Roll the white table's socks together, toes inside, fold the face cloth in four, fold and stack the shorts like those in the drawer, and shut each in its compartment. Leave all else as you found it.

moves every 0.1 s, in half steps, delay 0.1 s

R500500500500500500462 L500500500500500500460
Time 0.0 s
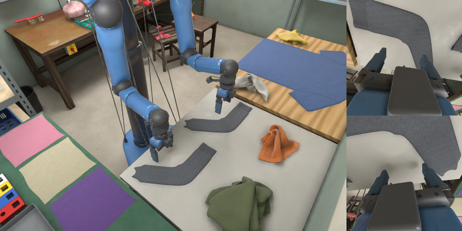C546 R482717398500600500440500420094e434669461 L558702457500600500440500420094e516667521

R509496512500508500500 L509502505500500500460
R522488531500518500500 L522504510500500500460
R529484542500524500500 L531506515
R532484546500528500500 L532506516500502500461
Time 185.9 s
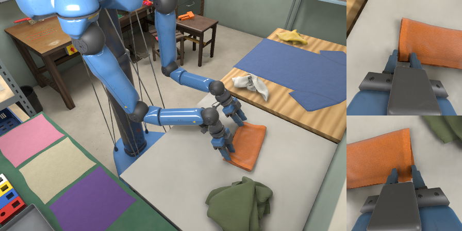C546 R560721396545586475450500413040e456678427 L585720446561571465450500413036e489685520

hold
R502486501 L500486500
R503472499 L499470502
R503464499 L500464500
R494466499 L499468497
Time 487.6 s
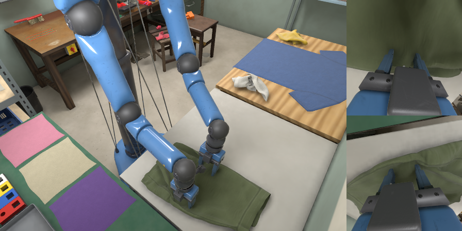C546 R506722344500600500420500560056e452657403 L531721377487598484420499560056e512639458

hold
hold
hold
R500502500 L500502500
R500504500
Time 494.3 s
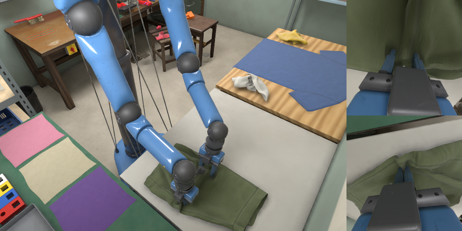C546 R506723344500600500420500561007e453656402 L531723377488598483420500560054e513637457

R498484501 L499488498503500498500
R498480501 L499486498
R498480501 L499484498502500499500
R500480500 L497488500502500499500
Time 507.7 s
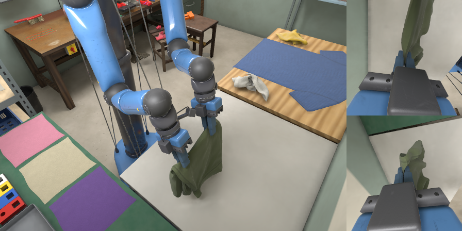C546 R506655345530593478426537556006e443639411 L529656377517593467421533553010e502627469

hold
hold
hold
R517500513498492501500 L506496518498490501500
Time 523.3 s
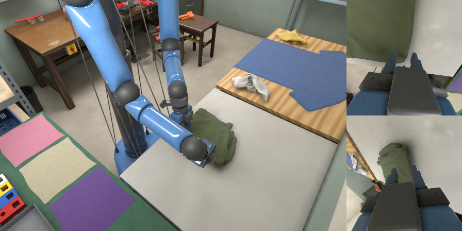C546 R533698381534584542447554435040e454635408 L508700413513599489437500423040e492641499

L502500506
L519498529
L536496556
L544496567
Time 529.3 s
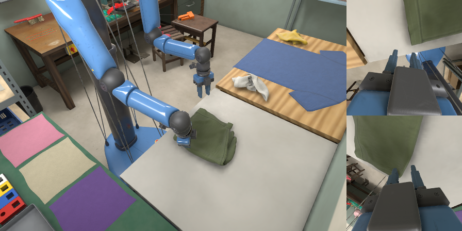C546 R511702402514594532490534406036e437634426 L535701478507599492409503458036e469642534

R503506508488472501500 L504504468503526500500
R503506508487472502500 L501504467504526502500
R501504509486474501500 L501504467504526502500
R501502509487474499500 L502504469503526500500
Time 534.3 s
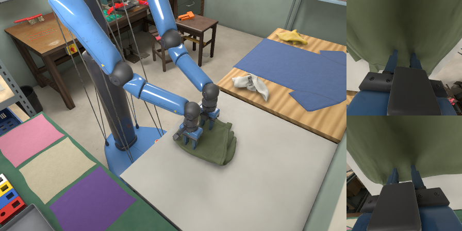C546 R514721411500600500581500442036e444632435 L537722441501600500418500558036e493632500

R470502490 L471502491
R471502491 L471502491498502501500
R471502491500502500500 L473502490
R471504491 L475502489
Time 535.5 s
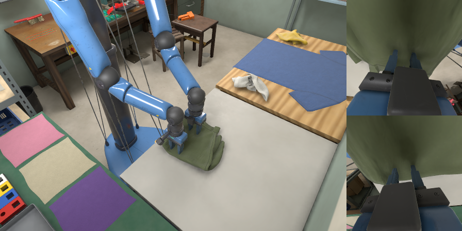C546 R498722406500600500580500440036e428638437 L521722435500600500420500560036e486634500

hold
hold
R497502500
R485502496 L488502497
R472504493 L475502493
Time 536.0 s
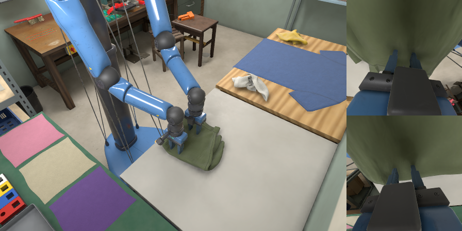C546 R498722406500600500580500440036e428639437 L521722435500600500420500560036e486634500

R469504491500502500500 L469502491500502500500
R466502490 L469502491
R466502490 L470502490
R467504489 L470502490
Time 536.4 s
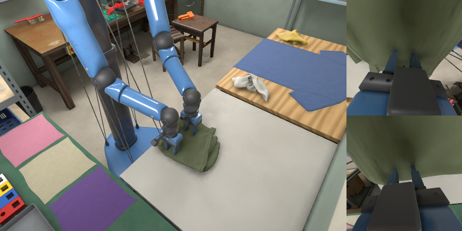C546 R491722404500600500579500439036e423640438 L515722433500600500421500561036e483634501

R466504490501502502500 L469502491500502500500
R466504490 L469502491
R466504490 L469502491
R467502489 L469502491501502502500
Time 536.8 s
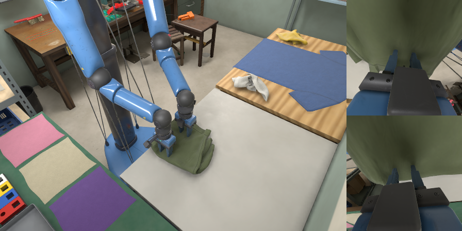C546 R484722402500600501579500438036e418641440 L508722431501600500421501561036e481635500

R466504490 L470504490
R466504490498502501500 L469504488
R466504490 L467502489
R467504489 L469502491500502500500
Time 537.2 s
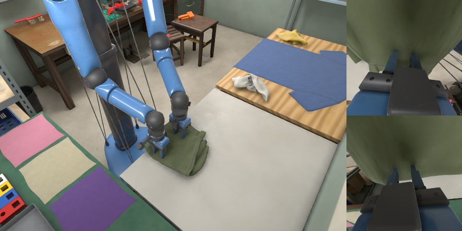C546 R477722400500600500578500438036e413642442 L502722428500600500422500562036e479634499

R467504489 L469504491
R469504491500502500500 L471504491
R479502495 L481502494
hold
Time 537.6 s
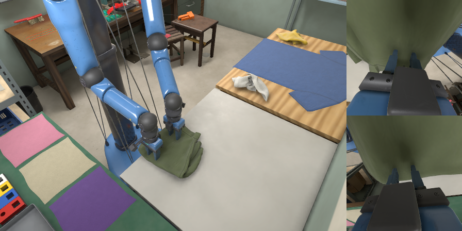C546 R470722398500600500578500437036e409642444 L495722426500600500422500563036e477634498

R497504500
hold
hold
hold
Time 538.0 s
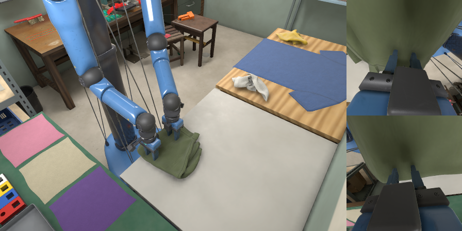C546 R469722397500600500578500437036e408642445 L494722426500600500422500563036e476634498

hold
R499482498501500502500 L500482500
R500460500 L500460500
R502450499 L501450502
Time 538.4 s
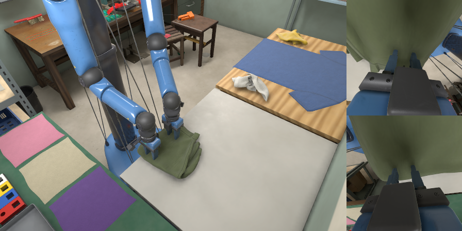C546 R469719397500600500577500437036e408642445 L494719426500600500422500563036e476635499

R503446498499498498500 L502448503498500501500
R509438491491498491500 L504450512495500496500
R515428487484500482500 L505452521492500489500
R517424483482500476500 L506452528489500485500
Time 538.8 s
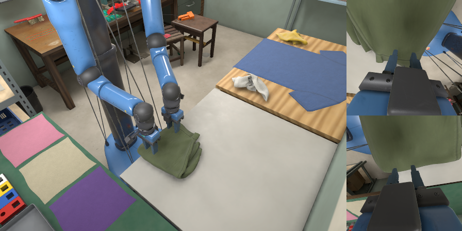C546 R471706396505600496578494438036e405643447 L494708428502600497422504563036e475637505

R517424483482500476500 L504452529489500485500
R517422483481500477500 L506452528489500485500
R519424481481500477500 L507454527489500485500
R519434481482500479500 L505462531488500484500
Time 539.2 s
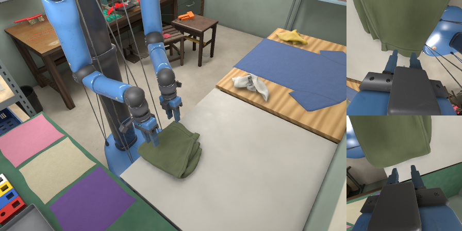C546 R474689392523596482575471440036e399642451 L496697434513598489423518562036e471641517

R519442481482500479500 L502470533487500485500
R515444484482500479500 L499472536487500485500
R515444484482500479500 L497472537488500484500
R517444485483500477500 L499472536488500484500
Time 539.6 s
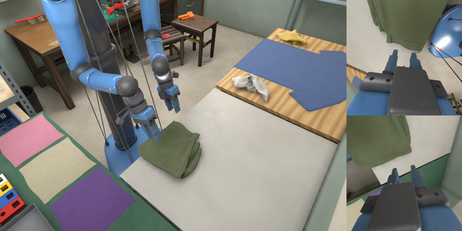C546 R478675388538587469568451446036e395642455 L496690442525595479426533559036e468642531

R517444485482500476500 L500474534488500484500
R517444483481500477500 L500474534487500485500
R517444483482500479500 L498472538487500485500
R521434482481500477500 L493474545487500482500
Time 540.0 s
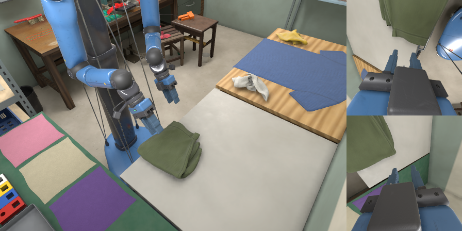C546 R482663385552574458558433454036e392641458 L496684450536588470431547555036e466642544

R526426481478500474500 L487476549487500482500
R526422481478500474500 L485474551485500483500
R524428482481500474500 L485476548487500485500
R516456488488500484500 L491486529493500490500
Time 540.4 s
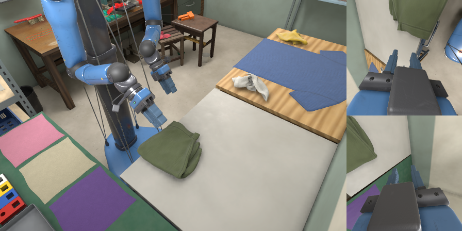C546 R487646380565555448543417466036e391641458 L493678461547579461438561550036e468639561

hold
hold
R499502498 L500500497500500500500
L500500500
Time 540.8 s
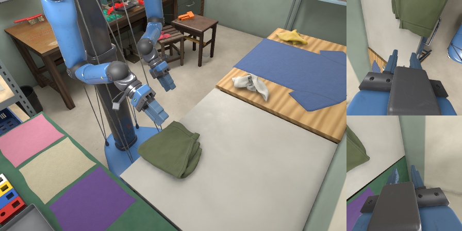C546 R489643379567551446539414468036e391641458 L492677463549577459440564548036e470637566

hold
R500500503 L500502503
R500508500e500508500 L500508500e500508500
R500518500e500520500 L500518500e502520499
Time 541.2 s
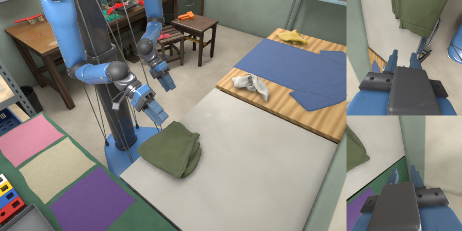C546 R489643379567551446539414468036e391641458 L492677463549577459440564548036e470637566

R500526500e502530499 L500526500e502530499
R500534500e502536499 L499534498e500536500
R500542500e500540500 L499542498e500540500
R500550500e497540502 L500548500e500540500
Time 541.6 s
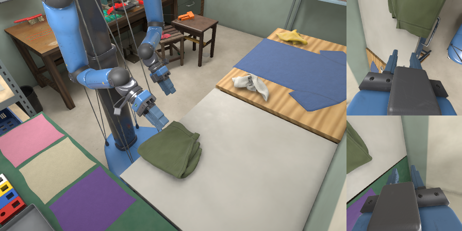C546 R489650379567551446540414468036e391647458 L492684463549577459440564548036e470643566

R500550500e497540502 L501550502e500540500
R500544500e500540500 L501544502e500540500
R500538500e500540500 L500540500e500540500
R500538500e500540500 L500538500e500540500
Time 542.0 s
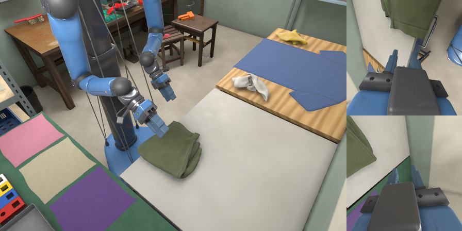C546 R489662379567551446539414468036e391658459 L492696463549577459440564548036e470654566

R500540500e500540500 L500540500e500540500
R500538500e500540500 L500538500e500540500
R500540500e500540500 L500540500e502540499
R500538500e500540500 L500538500e502540499
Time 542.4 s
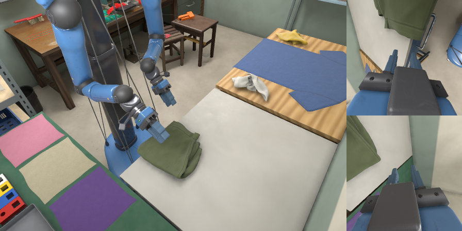C546 R489670379567551446539414468036e391665459 L492704463549577459440564548036e470661566

R500536500e502540499 L500536500e500540500
R500538500e500540500 L500538500e500540500
R500538500e500540500 L500538500e500540500
R500540500e500540500 L498540501e502540499
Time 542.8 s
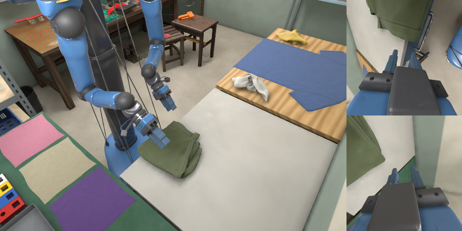C546 R489679379567551446539414468036e391674459 L492712463549577459440564548036e470670566

R500540500e500540500 L498542501e502540499
R500542500e500540500 L500542500e500540500
R500540500e500540500 L500540500e500540500
R500538500e500540500 L500538500e500540500
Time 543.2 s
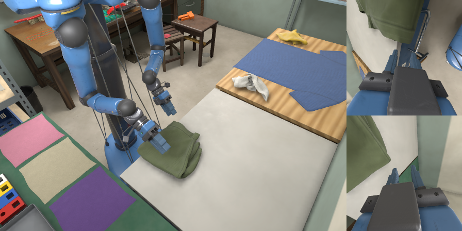C546 R489688379567551446539414468036e391683459 L492722463549577459440564548036e470679566

R500538500e500540500 L500538500e500540500
R500538500e500540500 L500538500e500540500
R500540500e500540500 L500540500e500540500
R500538500e500540500 L500538500e500540500
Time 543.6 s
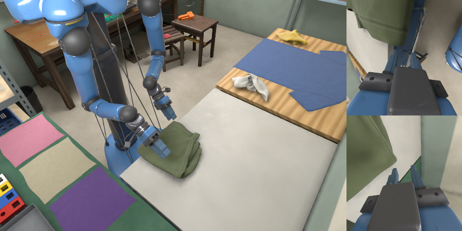C546 R489697379567551446539414468036e391692459 L492731463549577459440564548036e470688566

R500536500e500540500 L500536500e500540500
R500532500e502540499 L500532500e500540500
R500526500e503538498 L500524500e502538499
R500516500e502524499 L500516500e502524499
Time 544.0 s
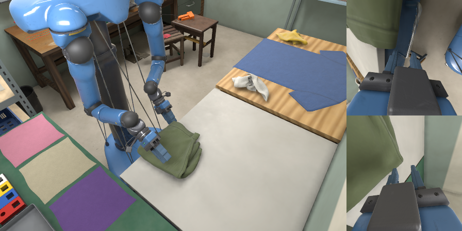C546 R489704379567551446539414468036e391701459 L492738463549577459440564548036e470697566

Re500508500 Le500510500
hold
R498502501
hold
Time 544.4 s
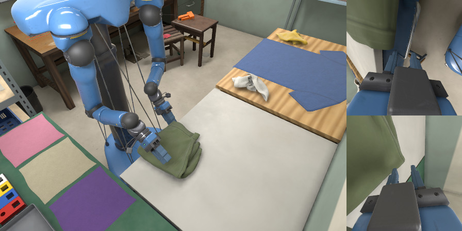C546 R489706379567551446539414468036e391704458 L492740463549577459440564548036e470700566

hold
hold
L500504500
L500510500
L500512500
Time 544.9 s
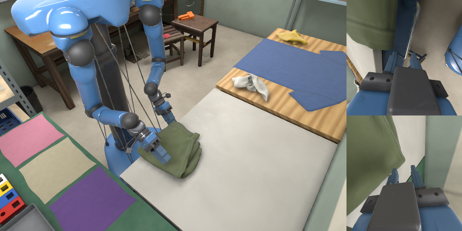C546 R489706379567551446539414468036e391704458 L492740463549577459440564548036e470700566

L500512500
L500512500500500497500
L500510500
L500510500
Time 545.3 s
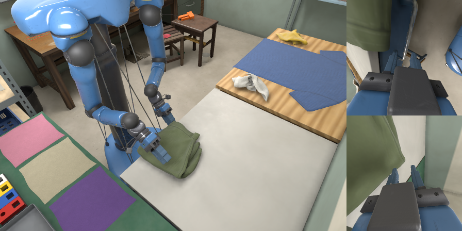C546 R489706379567551446539414468036e391704458 L492743463550576459441565548036e471700566

L502510499
L505510496500498500500
L506508495
L506508495
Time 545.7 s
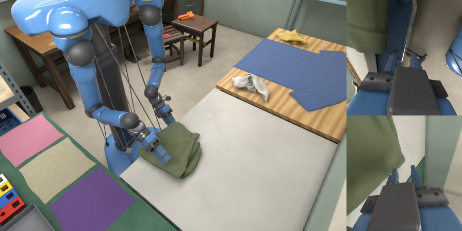C546 R489706379567551446539414468036e391704458 L493745462551576460441565548036e470700566

L505508496
L505508496
L505508496
L506508495
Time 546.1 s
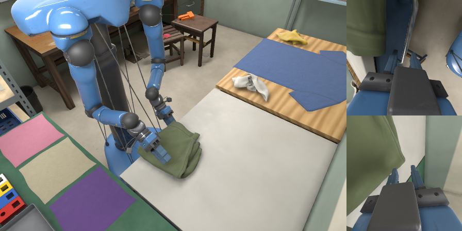C546 R489706379567551446539414468036e391704458 L494747461550576460440565548036e469700565

L506510495
L505510496
L505508496
L506506495
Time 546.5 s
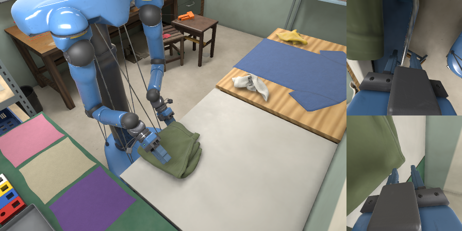C546 R489706379567551446539414468036e391704458 L496749460550576460441565548036e469701564

L506508495
L504508495
L503504498
hold
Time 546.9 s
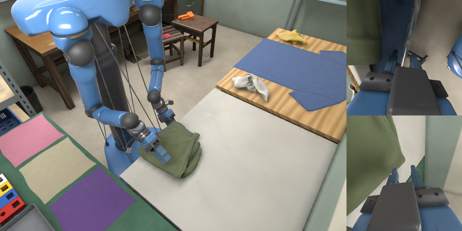C546 R489706379567551446539414468036e391704458 L497751459550576460441565548036e468701563

hold
L500500500
L500500500500500500464
hold
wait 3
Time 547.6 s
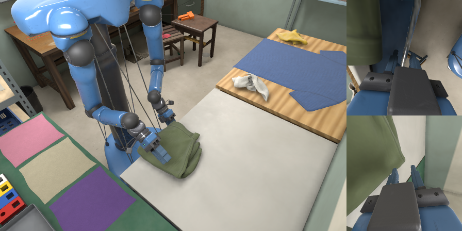C546 R489706379567551446539414468036e391704458 L497751459550576460441565548026e468701563

hold
hold
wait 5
L495500504502500503500
L489500508504500505500
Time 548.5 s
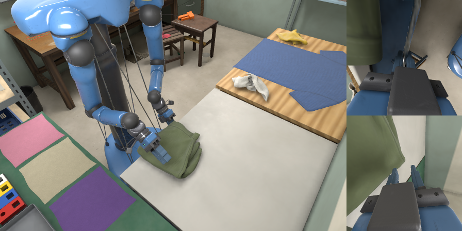C546 R489706379567551446539414468036e391704458 L497751459550576460440565548012e468701563

L484500512505502506500
L479500515506502508500
L474500519506502508500
L471502524506502508500
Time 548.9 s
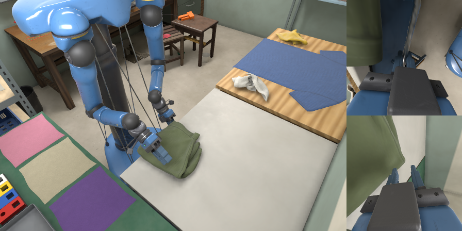C546 R489706379567551446540414468036e391704458 L496751460548579461439562549012e468701563

L469502525508502511500
L467502526511502515500
L466502528513502515500
L464502526513502515500
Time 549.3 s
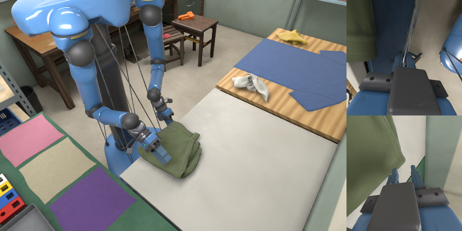C546 R489706379567551446540414468036e391704458 L492751463543583465435555552012e468701564

L464504526513502515500
L466504528513502515500
L466504528515502517500
L467504526515502517500
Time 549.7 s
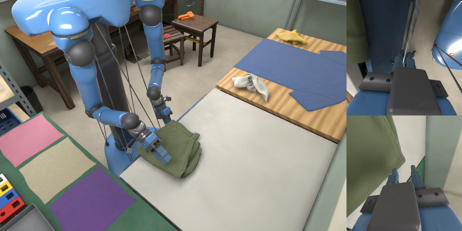C546 R489706379567551446540414468036e391704458 L488751467535589471431546556012e468701564

L467506526515500517500
L466506528515502517500
L466506528516502518500
L466506528516502518500
